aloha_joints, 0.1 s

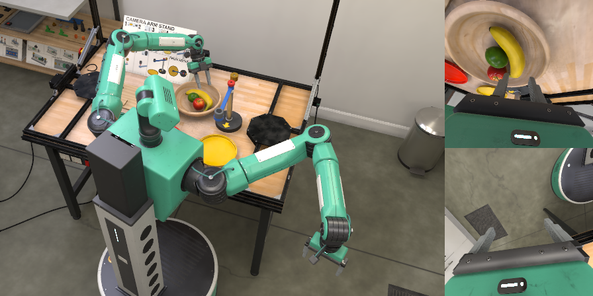R joints 105 32 74 115 75 92 30, 80 -683 185, 0 0 -100, 0 100 0, 110. L joints 108 33 -126 71 -36 73 84, 677 203 96, -21 -42 -88, 89 -45 0, 43. Torso joints 479. Base. Camera -740 -764 1584, 57 34 -75, 55 -84 4
[1.892, 0.572, -2.192, 1.244, -0.637, 1.269, 1.463, 0.39, 1.827, 0.563, 1.290, 2.015, 1.315, 1.605, 0.528, 1.00, 0.479, 0.000, 0.000, 0.000]

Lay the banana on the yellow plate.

[1.842, 0.575, -2.151, 1.280, -0.698, 1.228, 1.497, 0.39, 1.828, 0.563, 1.287, 2.014, 1.313, 1.607, 0.529, 1.00, 0.478, 0.000, 0.000, 0.000]
